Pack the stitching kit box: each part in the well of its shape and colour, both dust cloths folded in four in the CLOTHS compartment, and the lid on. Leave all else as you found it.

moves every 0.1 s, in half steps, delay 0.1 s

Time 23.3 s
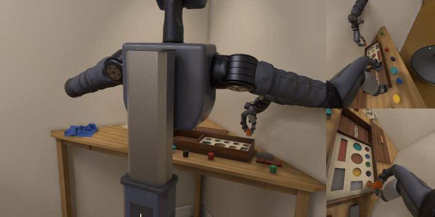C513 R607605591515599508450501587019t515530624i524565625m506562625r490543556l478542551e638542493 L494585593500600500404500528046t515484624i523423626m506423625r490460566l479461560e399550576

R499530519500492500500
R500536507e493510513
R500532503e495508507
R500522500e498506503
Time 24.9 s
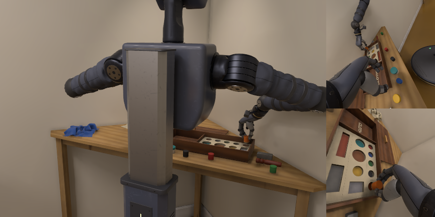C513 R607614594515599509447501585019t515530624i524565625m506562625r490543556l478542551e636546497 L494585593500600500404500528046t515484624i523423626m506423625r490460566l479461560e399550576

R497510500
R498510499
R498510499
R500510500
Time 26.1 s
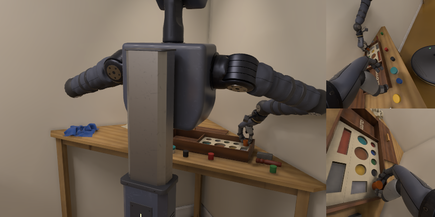C513 R606620594515599509447501585019t515529624i523564625m506562625r490543556l478542551e635548497 L494585593500600500404500528046t515484624i523423626m506423625r490460566l479461560e399550576

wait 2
Rt501507499i500496499m500497499
Rt500500501i500499500m500499500
Rt500499500i500502500m500502500
Rt500498499i500503500m500503500
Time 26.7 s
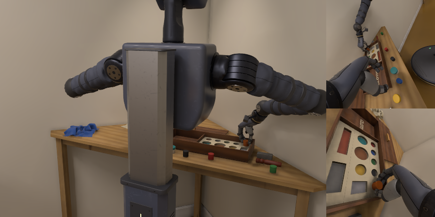C513 R606620594515599509447501585021t515528625i524565625m506562626r490543556l478542551e635548498 L494585593500600500404500528046t515484624i523423626m506423625r490460566l479461560e399550576

Rt500498499i500504500m500504500
hold
Rm500502500
Ri500499500m500502500r500499501l500500501
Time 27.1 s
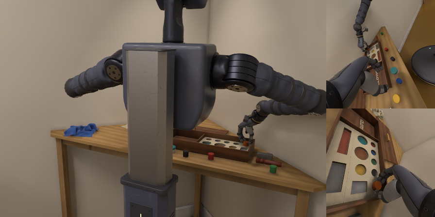C513 R606620594515599509447501585027t514525624i524569625m506566626r490543556l478542551e635548497 L494585593500600500404500528046t515484624i523423626m506423625r490460566l479461560e399550576

Rm500502500
Rm500502500r500500501
Rm500502500
R500500500m500502500
Rm500502500
Rm500502500
hold
R500496500
R500490500
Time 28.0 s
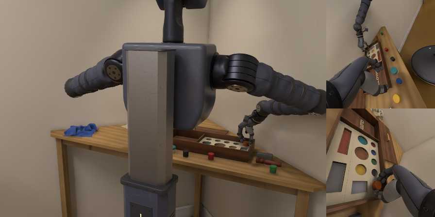C513 R606620593515599509447501585028t514525624i524568625m506568625r490543557l478542552e635548497 L494585593500600500404500528046t515484624i523423626m506423625r490460566l479461560e399550576

R500478500
R498462499r500498503l501498503
R500454493i500501500r500498504l500499503
R504456483500502500500t501500500r500500504l501497504
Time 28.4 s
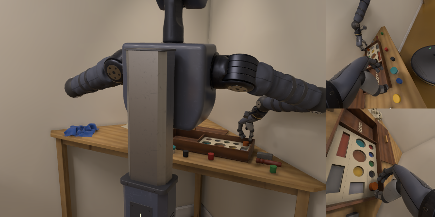C513 R606613593515599509447500585028t514525624i524568625m506569625r490541559l478540553e636546497 L494585593500600500404500528046t515484624i523423626m506423625r490460566l479461560e399550576

R507466470500506503500t501499500i500502500r500500504l501498503
R510480455499512504500r500501503l501499503
R512492442497514505500t500498500i500502500m500501500r500500502
R513498438498514506500r500500502
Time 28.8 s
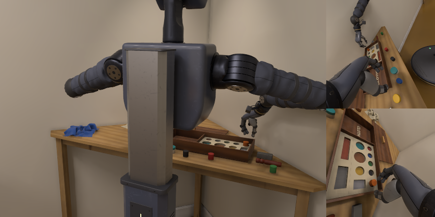C513 R608607584513599507454500589031t515524624i524570625m506570625r490542564l479539558e639542486 L494585593500600500404500528046t515484624i523423626m506423625r490460566l479461560e399550576

R513500438499514504500t500498500i500502500m500502500l500500501
R513500438498514506500l500500501
R511500437498514506500t500498500m500502500r500499501l500500501
R514502436498514503500i500501500
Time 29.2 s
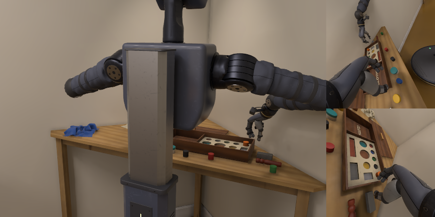C513 R610607572510599506462499593034t515522624i524572625m506571625r490541565l479539559e640540476 L494585593500600500404500528046t515484624i523423626m506423625r490460566l479461560e399550576

R514502436497514505500t500498500i500501500m500502500
R514500436498514506500i500501500
R512500435498514506500t500498500i500502500m500502500
R511500437498514506500m500501500
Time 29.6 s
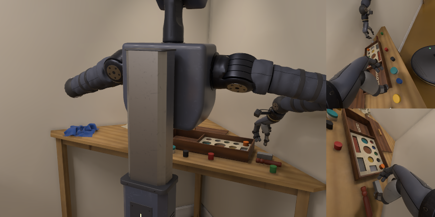C513 R613607557507600504473498596038t515521624i524573625m506573625r490540566l479539559e640535462 L494585593500600500404500528046t515484624i523423626m506423625r490460566l479461560e399550576

R513500438497514505500t500498500i500502500m500501500
R514500436498514503500m500501500
R513502438499514504500t500498500i500501500m500502500
R511504437498514506500i500501500
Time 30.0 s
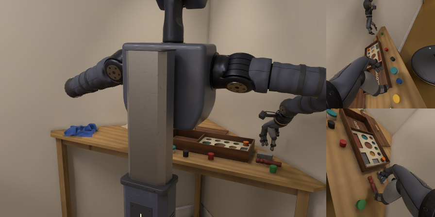C513 R616607541503600502485499599042t515518624i524575625m506575625r490540566l479539559e636525447 L494585593500600500404500528046t515484624i523423626m506423625r490460566l479461560e399550576

R510510445497514505500i500501500
R507520459498510503500
R505534472499506502500
R505542486
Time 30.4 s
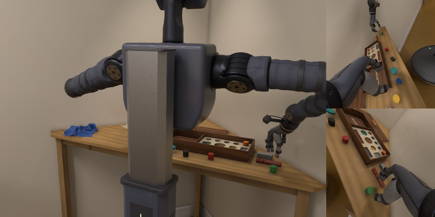C513 R618612532501600500493500600044t515518624i524576625m506576625r490540566l479539559e634521441 L494584592500600500404500528046t515484624i523423626m506423625r490460566l479461560e399550576

R501538496
R500526500
R500516500
hold
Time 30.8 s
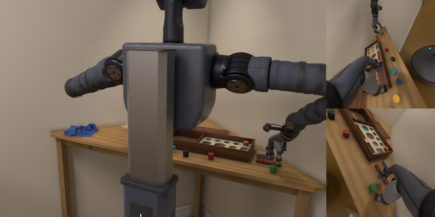C513 R618618531501600500493500600044t515518624i524576625m506576625r490540566l479539559e635524443 L494585593500600500404500528046t515484624i523423626m506423625r490460566l479461560e399550576

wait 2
R500500500
R500502500
R500506500
R500510500
